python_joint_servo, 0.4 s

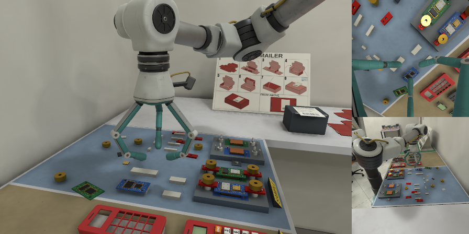R joints 47 37 -59 102 -123 100 131, 446 -121 48, -1 -4 -100, -21 98 -4, 48, tips 0 -31 168, 26 15 168, -26 15 168. Torso joints 492. Base. Camera 308 315 298, 21 -93 -30, -97 -22 2
arm.servo_j([0.817, 0.652, -1.036, 1.784, -2.155, 1.741, 2.290])
arm.gripper.move(0.048)
arm.move_thumb(0.000, -0.031, 0.168)
arm.move_index(0.026, 0.015, 0.168)
arm.move_middle(-0.026, 0.015, 0.168)
torso.move(0.492)
base.move(0.000, 0.000, 0.000)

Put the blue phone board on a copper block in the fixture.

arm.servo_j([0.824, 0.491, -1.040, 1.580, -2.247, 1.715, 2.438])
